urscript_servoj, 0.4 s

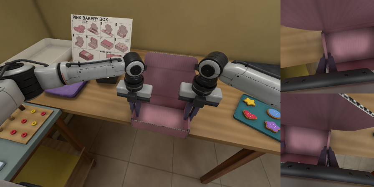R joints 75 26 -80 88 76 -92 62, 494 -105 909, 1 0 -100, -2 -100 0, 9. L joints 74 29 -84 90 76 -88 60, 482 120 883, -1 -1 -100, -2 -100 1, 9. Torso joints 405. Base. Head 13 46. Camera 148 19 1375, 67 16 -72, 23 -97 0
servoj([1.3089, 0.4461, -1.3993, 1.5318, 1.3277, -1.6119, 1.0771]) # right
rq_move(238) # right
servoj([1.2892, 0.5058, -1.4592, 1.5769, 1.3330, -1.5432, 1.0414]) # left
rq_move(237) # left
set_torso([0.405])
set_base([0.000, 0.000, 0.0000])
set_head([0.2356, 0.8083])

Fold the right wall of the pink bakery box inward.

servoj([1.2941, 0.4374, -1.4048, 1.5082, 1.3203, -1.6017, 1.0728]) # right
rq_move(241) # right
servoj([1.2890, 0.5030, -1.4629, 1.5741, 1.3293, -1.5436, 1.0353]) # left
rq_move(240) # left
set_base([0.000, 0.000, -0.0002])
set_head([0.2366, 0.8083])
